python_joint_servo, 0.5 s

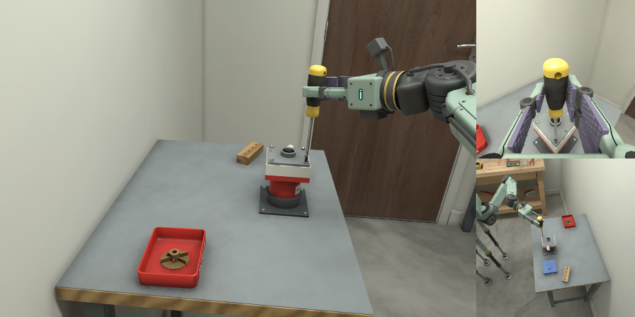R joints -44 112 57 131 115 46 -64, 607 -344 281, 56 -80 -22, -82 -57 -1, 32. Torso joints 493. Base. Camera 834 364 473, -10 -90 -43, -100 9 4
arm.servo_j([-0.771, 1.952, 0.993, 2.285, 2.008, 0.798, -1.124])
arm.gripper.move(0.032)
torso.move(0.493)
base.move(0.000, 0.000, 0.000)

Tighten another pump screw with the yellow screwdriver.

arm.servo_j([-0.758, 1.767, 1.013, 2.165, 1.549, 0.622, -0.460])
arm.gripper.move(0.000)
